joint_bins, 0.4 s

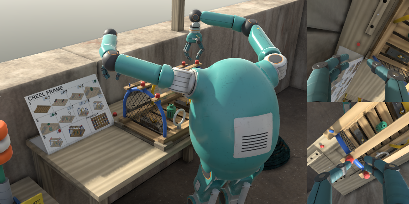R joints 116 37 -75 77 109 -98 -21, 479 -13 319, 0 0 -100, 6 100 0, 29, tips 0 -24 145, 12 22 147, -12 22 146. L joints 87 81 -67 75 -83 97 -114, 509 458 243, 1 1 -100, -63 -78 -1, 42, tips 0 30 146, 12 -29 147, -12 -29 147. Torso joints 477. Base. Camera -1252 739 955, 86 -25 -44, -28 -96 0

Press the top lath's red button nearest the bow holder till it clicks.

122 126 126 131 123 133 130 60 128 128 128 128 128 128 128 128 128 128 127 128 126 128 128 127 85 128 128 128 128 128 128 128 128 128 128 128 128 128
